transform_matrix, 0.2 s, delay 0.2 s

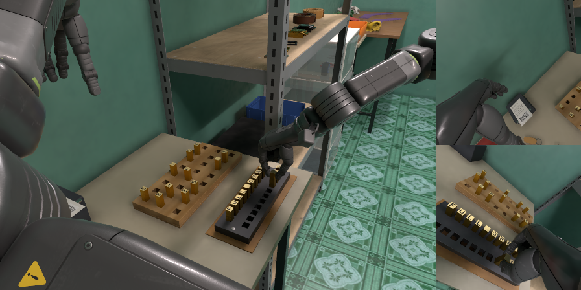R 466 -170 839, 4 0 -100, 98 19 4, 2, tips 15 34 124, 16 57 126, 6 45 63, -10 42 56, -22 41 51. L 620 161 1133, 0 0 -100, -100 0 0, 96, tips 15 12 123, 21 -106 124, 4 -106 125, -13 -107 122, -28 -104 102. Base. Camera 139 345 1283, 60 -61 -51, -73 -68 -5
right matrix: -0.191 0.981 0.044 0.466 0.982 0.191 -0.002 -0.170 -0.010 0.043 -0.999 0.839; gripper: 0.002; thumb: 0.015 0.034 0.124; index: 0.016 0.057 0.126; middle: 0.006 0.045 0.063; ring: -0.010 0.042 0.056; little: -0.022 0.041 0.051
left matrix: 0.000 -1.000 -0.002 0.620 -1.000 0.000 0.001 0.161 -0.001 0.002 -1.000 1.133; gripper: 0.096; thumb: 0.015 0.012 0.123; index: 0.021 -0.106 0.124; middle: 0.004 -0.106 0.125; ring: -0.013 -0.107 0.122; little: -0.028 -0.104 0.102
base: 0.000 0.000 0.000

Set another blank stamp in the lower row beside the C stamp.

right matrix: -0.191 0.981 0.044 0.466 0.982 0.191 -0.002 -0.170 -0.011 0.043 -0.999 0.827; gripper: 0.000; thumb: 0.016 0.042 0.122; index: 0.017 0.049 0.123; little: -0.021 0.041 0.052
left matrix: 0.000 -1.000 -0.002 0.620 -1.000 0.000 0.002 0.161 -0.002 0.002 -1.000 1.133
